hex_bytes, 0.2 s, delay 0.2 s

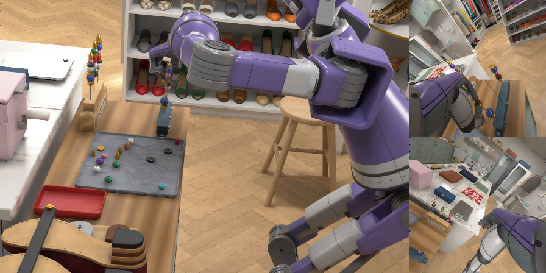R -40 459 1971, 0 100 0, -100 0 7, 96, tips 15 -12 123, 21 106 124, 4 106 125, -13 107 122. L -46 727 1722, -2 100 2, 67 3 -74, 6, tips 18 -31 107, 18 -60 108, 6 -45 64, -10 -42 57. Base. Camera 879, 4 46 89, 100 -9 0

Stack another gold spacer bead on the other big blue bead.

8008008008008008000008008008008008008008008008008008008007FF80183A800800800FFF800800800800800800800800800800800800800800800
